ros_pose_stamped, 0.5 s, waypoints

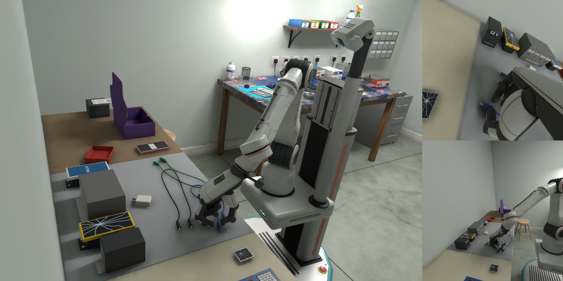R 474 256 7, -10 10 -99, 95 -29 -12, 6, tips 24 47 155, 25 87 157, 9 62 104, -14 55 90, -31 56 82. Base. Camera 868 1001 727, -38 -82 -44, -92 38 8
pose: {position: {x: 0.4742, y: 0.2564, z: 0.0073}, orientation: {x: -0.802, y: -0.593, z: 0.010, w: 0.068}}
gripper: {position: 0.0055}
thumb: {thumb_x: 0.0242, thumb_y: 0.0473, thumb_z: 0.1547}
index: {index_x: 0.0252, index_y: 0.0865, index_z: 0.1570}
middle: {middle_x: 0.0090, middle_y: 0.0616, middle_z: 0.1039}
ring: {ring_x: -0.0141, ring_y: 0.0553, ring_z: 0.0904}
little: {little_x: -0.0310, little_y: 0.0563, little_z: 0.0821}
base: {forward: 0.0000, left: 0.0000, turn_left: 0.000}

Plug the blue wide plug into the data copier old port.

pose: {position: {x: 0.4918, y: 0.2551, z: 0.0134}, orientation: {x: -0.796, y: -0.582, z: 0.065, w: 0.149}}
gripper: {position: 0.0056}
thumb: {thumb_x: 0.0242, thumb_y: 0.0471, thumb_z: 0.1547}
index: {index_x: 0.0256, index_y: 0.0867, index_z: 0.1560}
middle: {middle_x: 0.0087, middle_y: 0.0617, middle_z: 0.1056}
ring: {ring_x: -0.0141, ring_y: 0.0564, ring_z: 0.0931}
little: {little_x: -0.0297, little_y: 0.0550, little_z: 0.0851}
base: {forward: -0.0003, left: 0.0001, turn_left: 0.000}
